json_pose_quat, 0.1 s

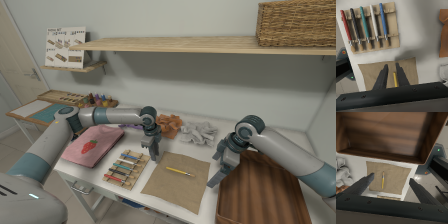R 546 -181 961, 0 35 -94, -100 2 0, 128. L 599 120 884, 1 -1 -100, 100 -1 1, 27. Base. Camera 101 -190 1533, 77 33 -54, 36 -93 -7
{"right": {"position": [0.546, -0.181, 0.961], "rotation": [0.125, -0.691, 0.702, 0.124], "gripper": 0.128}, "left": {"position": [0.599, 0.120, 0.884], "rotation": [0.004, 0.712, 0.702, 0.000], "gripper": 0.027}, "base": [0.000, 0.000, 0.000]}

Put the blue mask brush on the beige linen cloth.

{"right": {"rotation": [0.124, -0.691, 0.702, 0.123]}, "left": {"position": [0.597, 0.183, 0.887], "rotation": [0.002, 0.712, 0.702, 0.000]}}
